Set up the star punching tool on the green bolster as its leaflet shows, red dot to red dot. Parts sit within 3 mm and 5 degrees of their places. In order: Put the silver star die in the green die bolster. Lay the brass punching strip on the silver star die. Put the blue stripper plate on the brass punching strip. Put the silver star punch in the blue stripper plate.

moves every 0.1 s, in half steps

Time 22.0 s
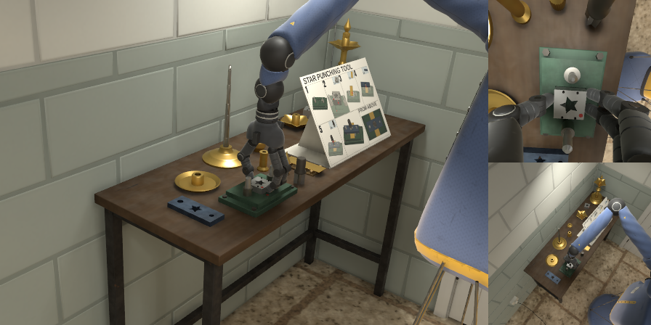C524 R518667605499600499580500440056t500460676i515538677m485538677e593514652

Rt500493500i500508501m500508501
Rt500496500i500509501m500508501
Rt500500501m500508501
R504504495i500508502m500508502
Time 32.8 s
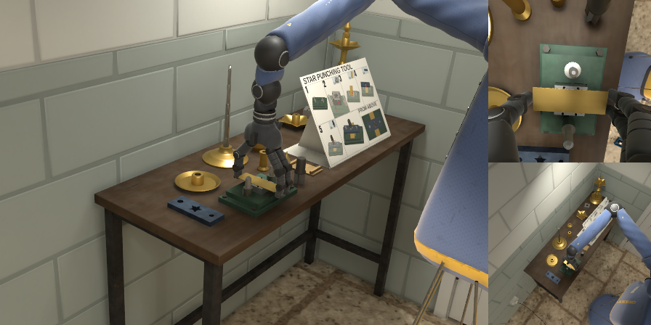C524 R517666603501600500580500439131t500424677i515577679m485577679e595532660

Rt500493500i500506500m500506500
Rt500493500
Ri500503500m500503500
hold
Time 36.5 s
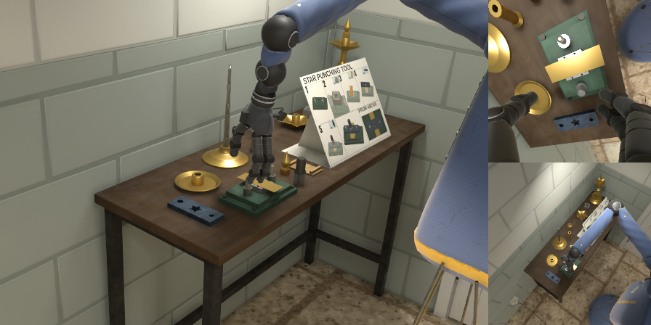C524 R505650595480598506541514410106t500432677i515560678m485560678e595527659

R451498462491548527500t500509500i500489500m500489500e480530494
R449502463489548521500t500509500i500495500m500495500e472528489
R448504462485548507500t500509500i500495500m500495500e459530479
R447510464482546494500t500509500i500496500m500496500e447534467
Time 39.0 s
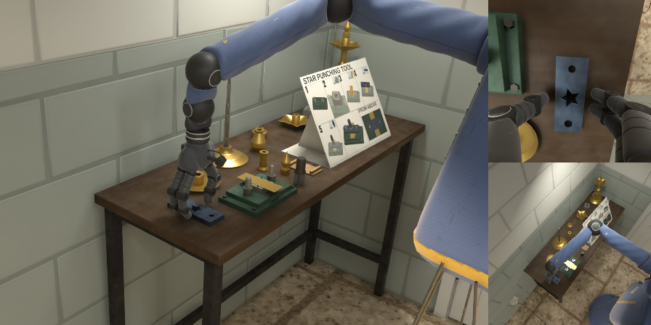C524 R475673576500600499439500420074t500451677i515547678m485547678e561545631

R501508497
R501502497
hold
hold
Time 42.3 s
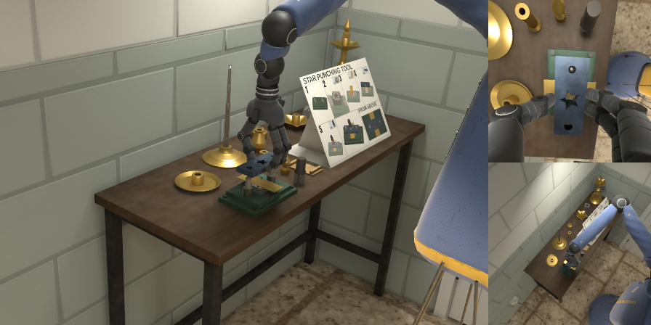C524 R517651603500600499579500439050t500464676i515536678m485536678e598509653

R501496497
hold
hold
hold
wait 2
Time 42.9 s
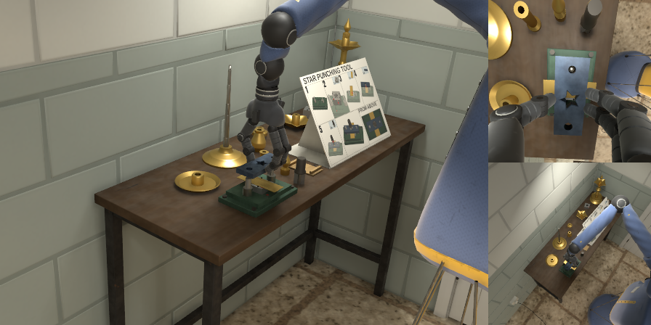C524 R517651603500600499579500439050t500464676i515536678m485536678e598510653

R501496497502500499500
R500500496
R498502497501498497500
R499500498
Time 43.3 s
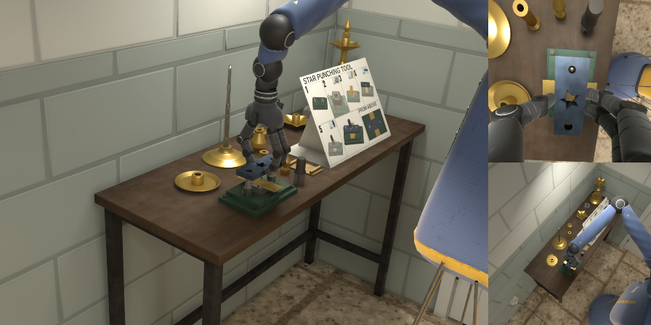C524 R517652603501600499580499440050t500464676i515536678m485536678e597510653

R501498497500500500500
R502500496
R502502496
R501504497
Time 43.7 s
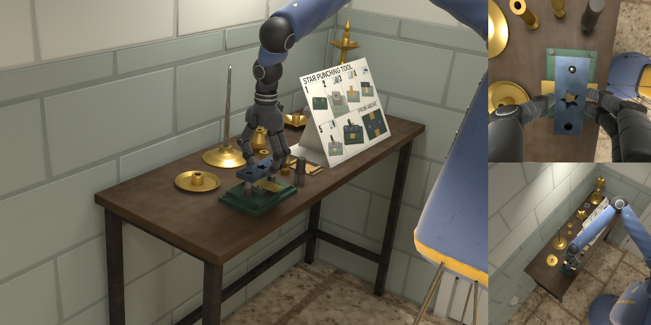C524 R517654603501600499580499440050t500464676i515536678m485536678e596511653

R499504498
R501504497
R500504496
R500504496
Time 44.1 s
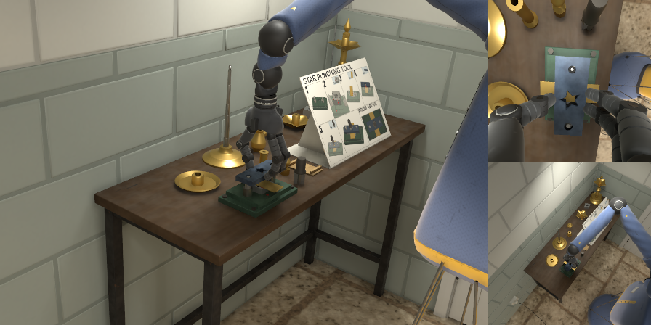C524 R517657603501600499580499440050t500464676i515536678m485536678e595513653

R501502497
R501502497
R501502497
R501504497
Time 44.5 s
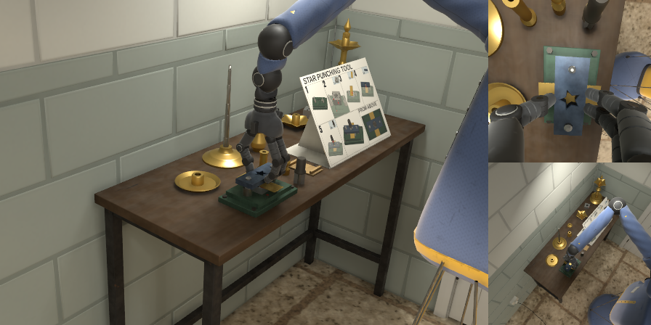C524 R517659603501600499580499440050t500464676i515536678m485536678e595515654

R501502497e494508499
R500502496e493506497
R500502496e494506499
R501504497e496510500
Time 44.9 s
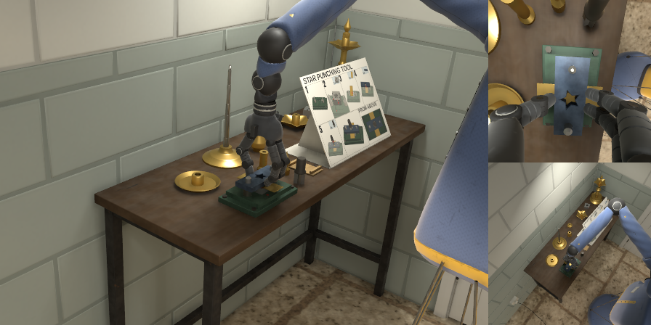C524 R517661603501600499580499440050t500464676i515536678m485536678e594516653

R501502497e499508503
Re498506501
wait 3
R501492497
hold
hold
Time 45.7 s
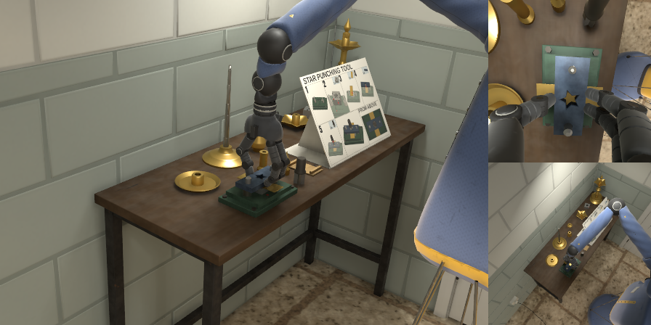C524 R517661603501600499580499440050t500464676i515536678m485536678e594516654

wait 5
R501498497t500519495i500484497m500484497
R501500497t500506499i500495499m500495499
R501500497t500499500i500501500m500501500
Rt500498500i500502500m500502500
Rt500497500i500503500m500503500
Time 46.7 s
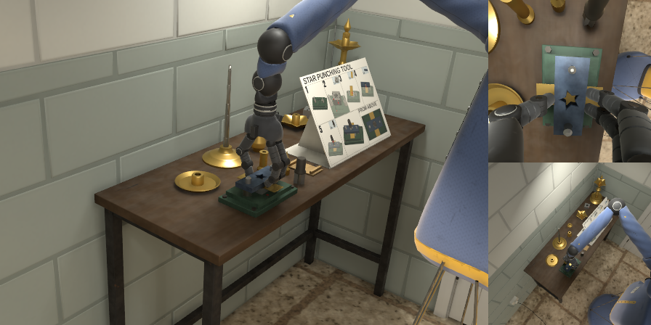C524 R517661603501600499580499440054t500462676i515538678m485538678e594516654

Rt500495500i500504500m500504500
Rt500492500i500507500m500507500
R501498497t500494500i500505500m500505500
hold
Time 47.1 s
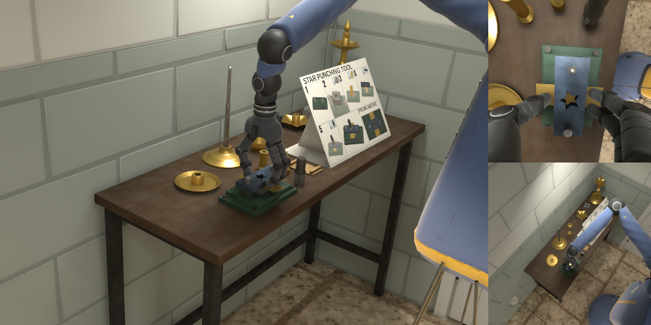C524 R517662603501600499580499440066t500455676i515544678m485544678e594517654

hold
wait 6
R499494498
R499488498
R501482497
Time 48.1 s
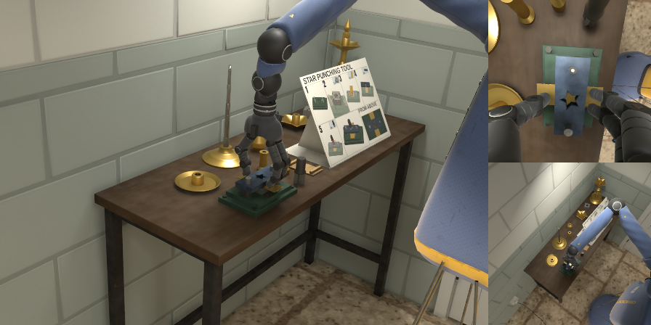C524 R517661603501600499580499440068t500454676i515544678m485544678e594516654

R501480497
R501480497
R501486497
R501490497
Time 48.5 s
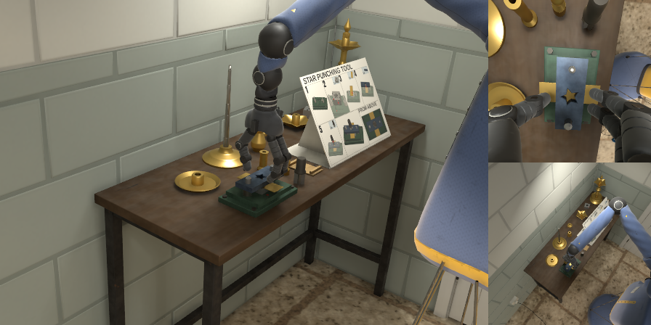C524 R517657603501600499580499440068t500454676i515544678m485544678e595514654

hold
hold
R501496497t500501500i500499500m500499500
R500486496504498500500t500509500i500491500m500491500
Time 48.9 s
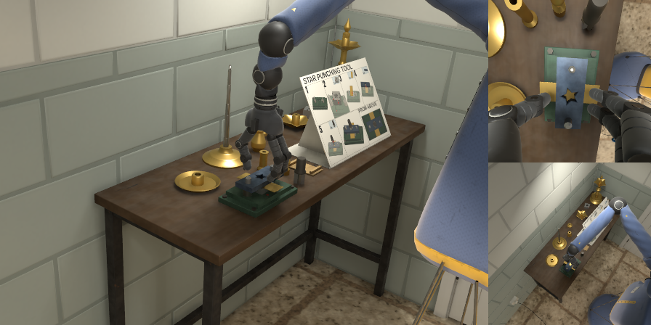C524 R517657603501600500580499440067t500455676i515544678m485544678e595514654

R501472497507496500500t500512500i500488500m500488500
R508462497516490499500t500511500i500489500m500489500
R516460499526484496500t500503500i500497500m500497500e470446448
R523460502532482494500t500502500i500498500m500498500e464438435
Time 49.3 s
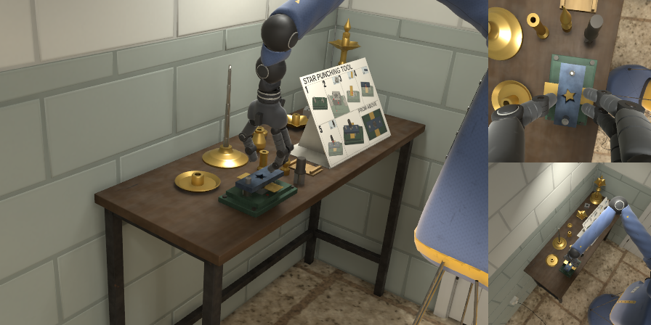C524 R520649604501599514585506447046t500465676i515534678m485534678e592505647

R531466504534480493500t500503500i500498500m500498500e466444437
R537470507534480493500t500509498i500493499m500493499e464452435
R540474511534480491500t500502500i500499500m500499500
R542480511534480491500t500499500
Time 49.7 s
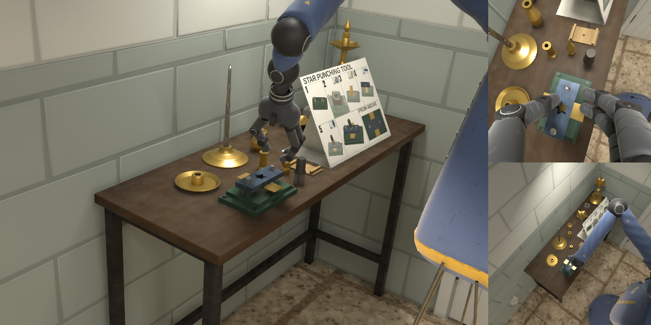C524 R527644606502594534591512461036t500471675i515530677m485530677e586494633

R544484510535482488500t500496501i500502501m500502501
R547492511535482488500
R544498510534482486500
R545506512535484485500e432508417
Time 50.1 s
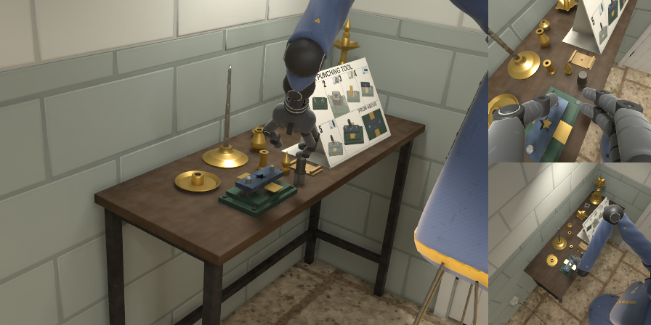C524 R538642610503581559597511479042t500467676i515532678m485532678e576490618

R543512513534486483500e426518407
R538516512533486484500e426518395
R533518512528488485500e428520384
R522518512525490487500e439530409
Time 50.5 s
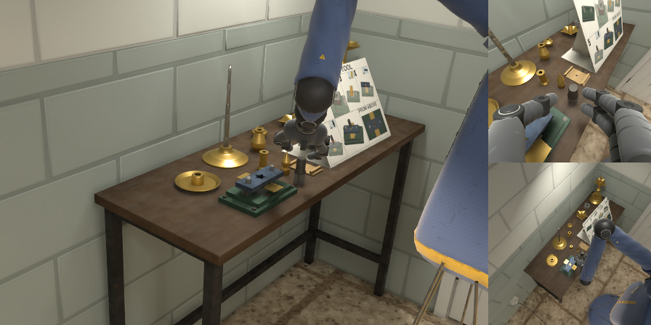C524 R545645614504567574599505490042t500467676i515532678m485532678e561492597

R513520513520492490500e450542439
R508522514512496493500
R504520514509498495500
R503512508
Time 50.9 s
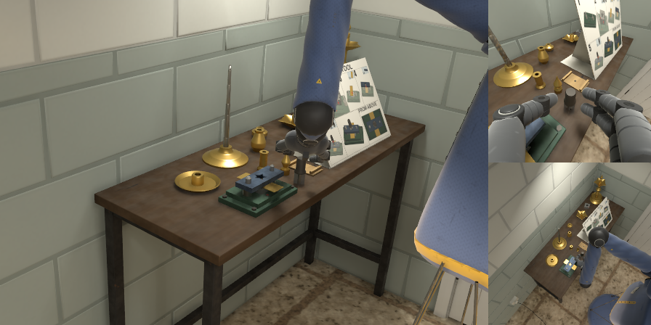C524 R547650618505559581600500494042t500467676i515532678m485532678e553500588

R501502502
hold
R501498497
hold
hold
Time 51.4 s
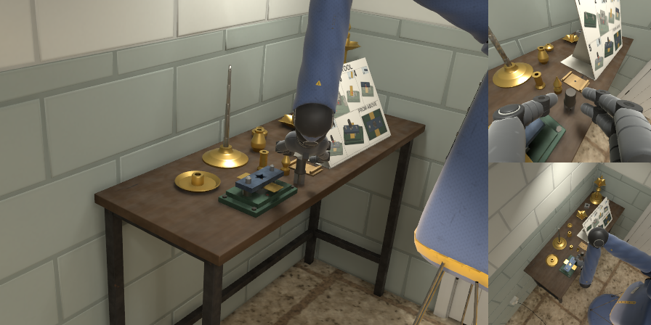C524 R547650618505558581600500494042t500467676i515532678m485532678e553501588

R501498497
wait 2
R503506501
R503516505
R504532514
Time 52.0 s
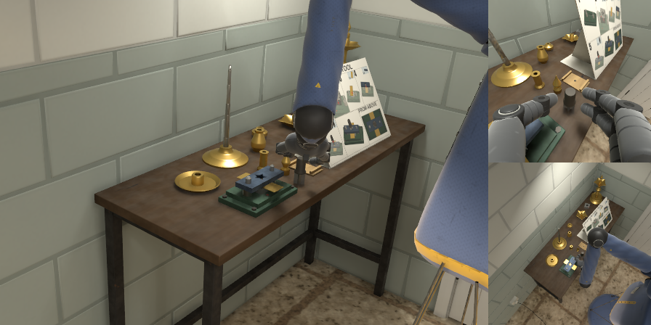C524 R547652619505558581600500494042t500467676i515532678m485532678e552502588

R505542520
R505540527
R503530528498500501500
R504518526
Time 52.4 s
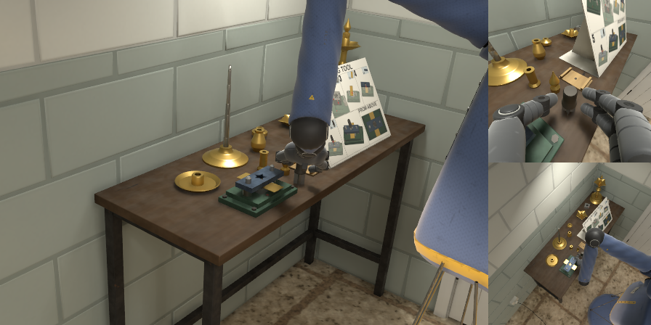C524 R548661625505559581600500494042t500467676i515532678m485532678e550510593

R503512517
R503504508
R500500500
R499498498
hold
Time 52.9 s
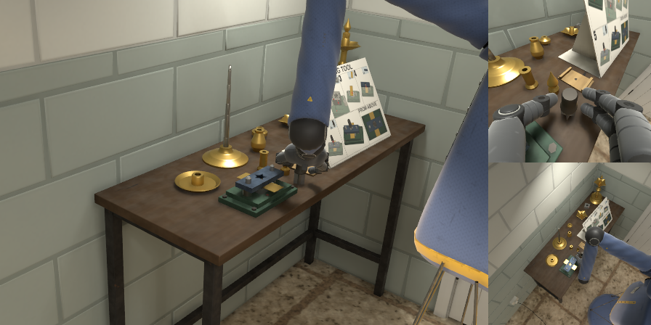C524 R548663627505559580600500494042t500467676i515532678m485532678e550512596

hold
hold
Rt500508500i500491500m500491500
Rt500511500i500487500m500487500
Rt500512500i500487500m500487500
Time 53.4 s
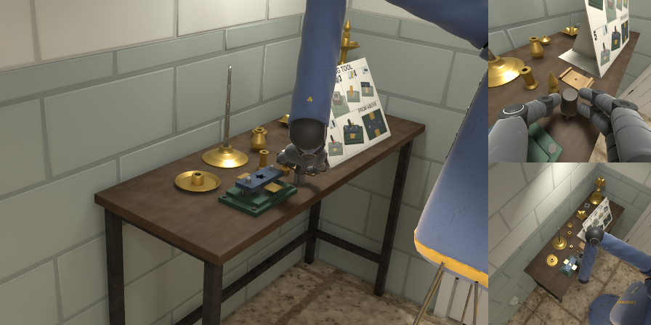C524 R548663628505559580600500494025t500475677i515523679m485523679e550512596

Rt500501500i500498499m500498499
Rt500506498i500496498m500495498
Rt500514494i500491496m500490495
Rt500519492i500487495m500486495
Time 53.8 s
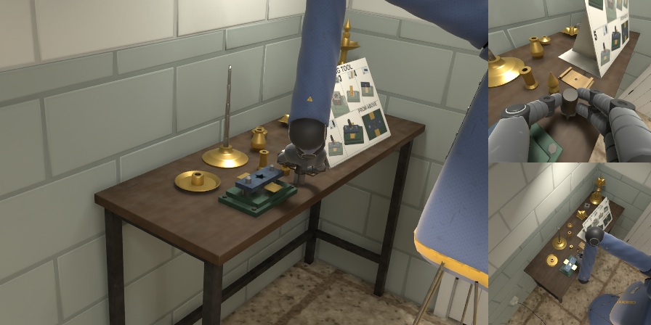C524 R548663628505559580600500494021t500477676i515520677m485521678e550512596

hold
Rt500518493i500487495m500485495
Ri500487496
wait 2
R501482497
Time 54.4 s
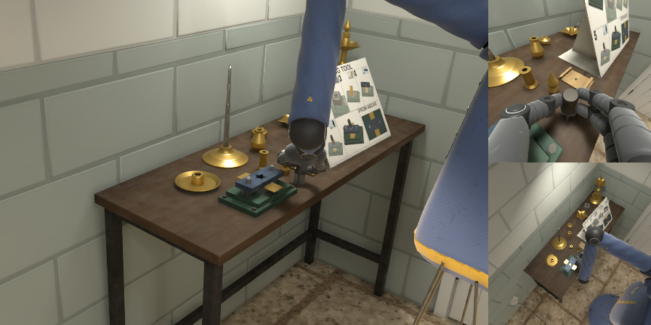C524 R548663628505559580600500494020t500478676i515520677m485521677e550512596

R499464494500496500500
R487438482500488500500
R474418469499480498500
R458410458499476498500
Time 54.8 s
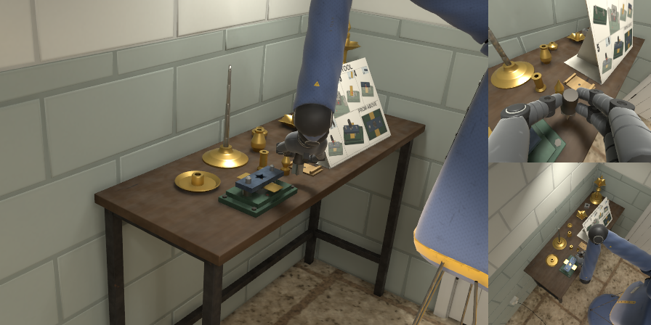C524 R545652625498560580600500502020t500478676i515520678m485521678e555500594

R448414450499474498500
R442428444499474498500
R434442439499472498500e519452467
R431468437499474498500e504476465
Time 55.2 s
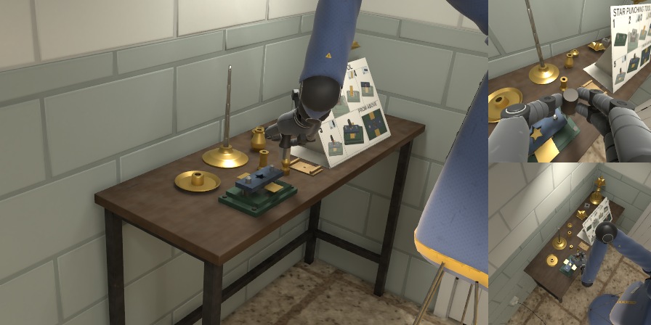C524 R534638615485561578598498519020t500478676i515520678m485521678e561486587

R434492439499478498500e490500469
R441514447500480500500e480518475
R454526456500480500500e475528483
R474532474500486500500e477530493
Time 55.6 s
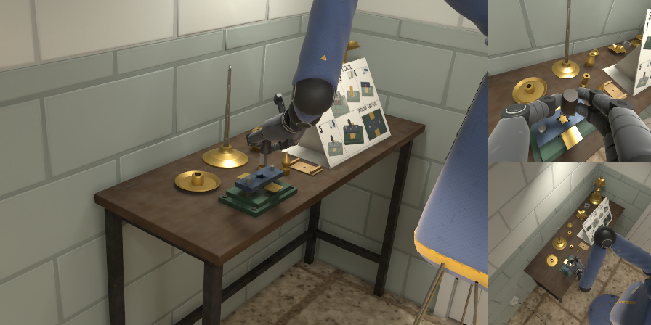C524 R519639602473561574593497537020t500478676i515520678m485521678e558488580

R493532488498492501500e481530500
R501522497498496501500
R501510497500498500500
hold
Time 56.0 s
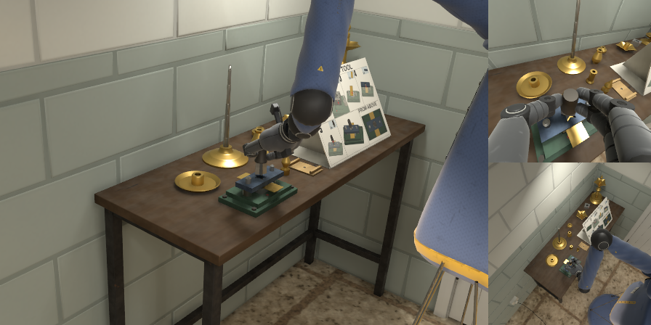C524 R517644601470562573592497540020t500478676i515520678m485521678e555492580

hold
R502496499
hold
hold
hold
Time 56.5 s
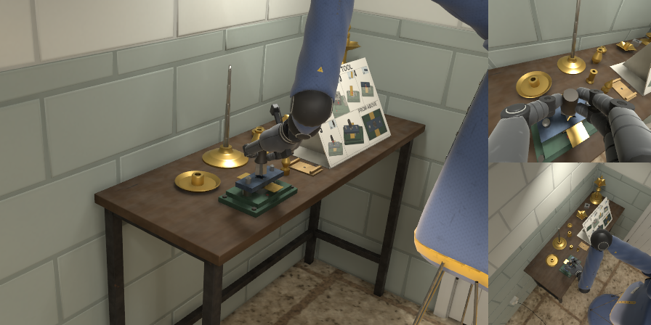C524 R518644601470562573592497540020t500478676i515520678m485521678e555492580

R503498498
R504502500501500502500
R504506502502502503500
R503506501
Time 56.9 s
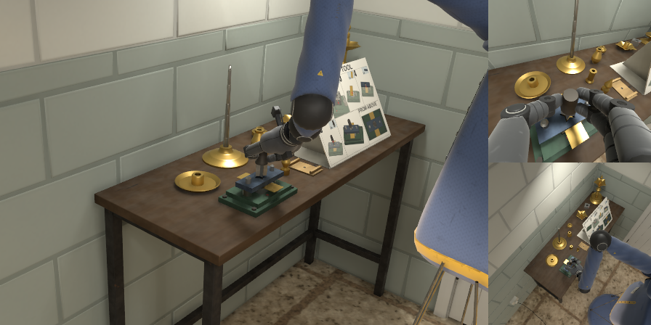C524 R518646602470561573592498539020t500478676i515520678m485521678e554494579

R501502497
R501502497
R502504496
R502506496
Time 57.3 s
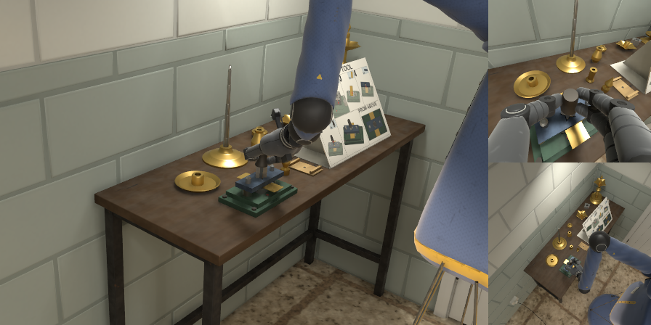C524 R518647601470561573592498539020t500478676i515520678m485521678e553495579

R501506497
R502506499
R502506499
R501506497
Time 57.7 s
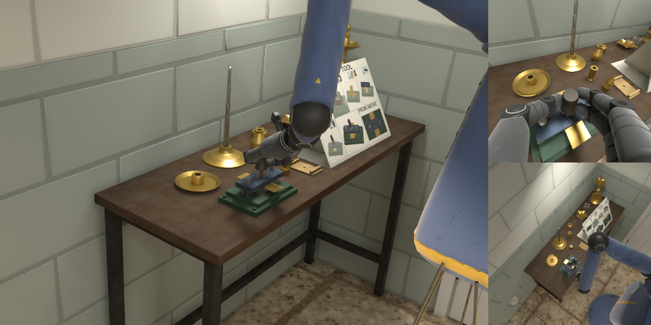C524 R518650602470561573592498539020t500478676i515520678m485521678e551497579

R501506497
R501506497
R501506497
R502504496
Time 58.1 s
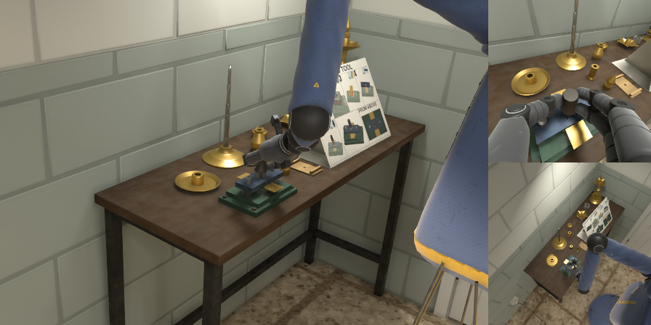C524 R518651602470561574592498539020t500478676i515520678m485521678e550499579

hold
R502500499
hold
R502502499t500516494i500488496m500487496
Rt500507497i500495498m500494498
R502500499t500499500i500501500m500501500
R502498499t500498500i500502500m500502500
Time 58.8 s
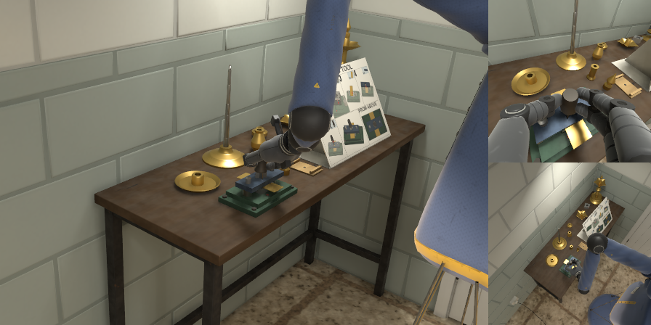C524 R518651602470561574592498539022t500477676i515521678m485521678e550500579

Rt500498500i500503500m500503500
Rt500497500i500504500m500504500
Rt500490500i500510500m500510500
R501488494t500487500i500512500m500511500
